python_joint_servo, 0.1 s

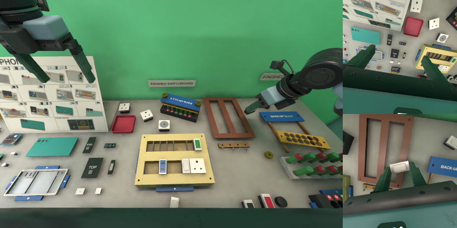R joints 109 67 -74 113 81 -79 23, 528 -322 105, 32 13 -94, 39 -92 1, 43. L joints 154 50 -101 102 115 -101 52, 475 267 271, -1 0 -100, 0 -100 0, 110. Torso joints 372. Base. Head 0 50. Camera 204 0 449, 64 0 -77, 0 -100 0
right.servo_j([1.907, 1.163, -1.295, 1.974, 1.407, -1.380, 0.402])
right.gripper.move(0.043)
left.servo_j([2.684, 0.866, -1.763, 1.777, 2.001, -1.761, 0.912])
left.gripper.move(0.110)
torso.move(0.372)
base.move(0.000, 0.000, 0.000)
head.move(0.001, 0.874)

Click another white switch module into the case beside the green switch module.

right.servo_j([1.926, 1.115, -1.309, 2.075, 1.467, -1.380, 0.290])
right.gripper.move(0.033)
left.servo_j([2.683, 0.867, -1.764, 1.777, 2.001, -1.760, 0.911])
head.move(0.003, 0.873)
